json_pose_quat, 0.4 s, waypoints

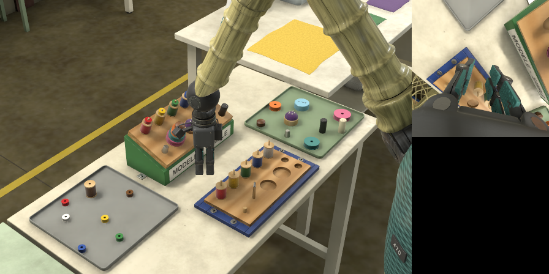R 506 -514 118, -2 0 -100, -25 -97 1, 35. Base. Camera 794 786 1204, -18 -78 -60, -98 22 0
{"arm": {"position": [0.506, -0.514, 0.118], "rotation": [0.003, 0.992, -0.124, -0.008], "gripper": 0.035}, "base": [0.000, 0.000, 0.000]}

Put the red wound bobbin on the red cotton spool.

{"arm": {"position": [0.653, -0.494, 0.115], "rotation": [0.000, 0.975, -0.222, -0.002]}}
